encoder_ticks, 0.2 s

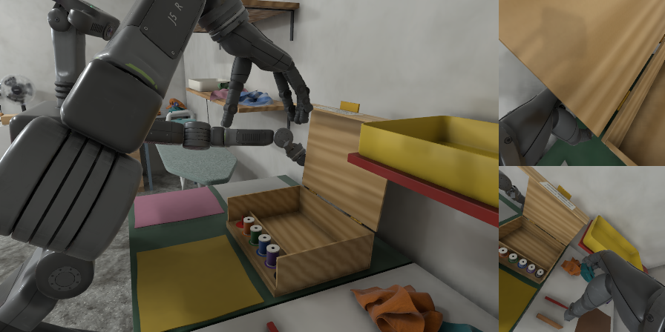R joints 157 77 -95 112 102 -104 37, 347 -366 408, 0 0 -100, 100 0 0, 96, tips 15 -12 123, 21 106 124, 4 106 125, -13 107 122, -28 104 102. L joints 83 7 -70 36 84 -46 -5, 725 2 68, 0 -27 -96, -87 48 -13, 48, tips 15 -16 124, 24 -78 125, 6 -79 125, -10 -40 66, -22 -39 60. Torso joints 218. Base. Camera 147 -816 492, 35 88 -32, 93 -37 -1
3830,2923,968,3325,3206,862,2465,96,15,-12,123,21,106,124,4,106,125,-13,107,122,-28,104,102,2998,2122,1257,2460,3006,1521,1992,48,15,-16,124,24,-78,125,6,-79,125,-10,-40,66,-22,-39,60,218,0,0,2048

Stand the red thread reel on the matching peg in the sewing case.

3830,2923,968,3325,3205,862,2464,96,15,-12,123,21,106,124,4,106,125,-13,107,122,-28,104,102,2997,2122,1256,2461,3004,1522,1994,48,15,-16,124,24,-78,125,6,-79,125,-10,-40,65,-21,-39,59,218,0,0,2048
